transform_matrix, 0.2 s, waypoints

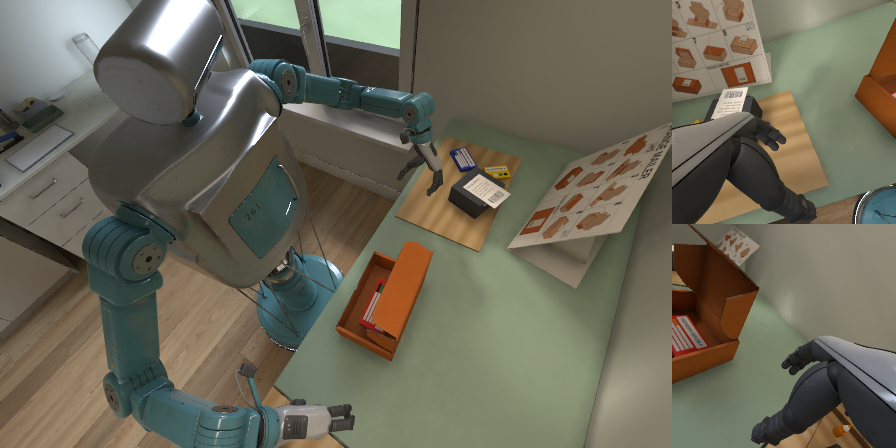R 423 -320 932, 1 22 -97, 95 30 8, 83, tips 15 -2 125, 21 96 126, 4 96 125. L 408 322 891, -33 -36 -87, -93 -4 37, 85, tips 15 3 124, 21 -97 126, 4 -97 125. Base. Camera 546 -277 1638, -34 43 -84, 89 43 -15
right matrix: -0.306 0.952 0.013 0.423 0.929 0.296 0.223 -0.320 0.209 0.080 -0.975 0.932; gripper: 0.083; thumb: 0.015 -0.002 0.125; index: 0.021 0.096 0.126; middle: 0.004 0.096 0.125
left matrix: 0.169 -0.927 -0.334 0.408 -0.931 -0.039 -0.362 0.322 0.323 0.373 -0.870 0.891; gripper: 0.085; thumb: 0.015 0.003 0.124; index: 0.021 -0.097 0.126; middle: 0.004 -0.097 0.125
base: 0.000 0.000 0.000

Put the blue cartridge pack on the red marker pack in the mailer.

right matrix: -0.306 0.952 0.013 0.423 0.929 0.296 0.222 -0.320 0.208 0.080 -0.975 0.932
left matrix: 0.249 -0.934 -0.257 0.431 -0.922 -0.147 -0.359 0.383 0.297 0.327 -0.897 0.884
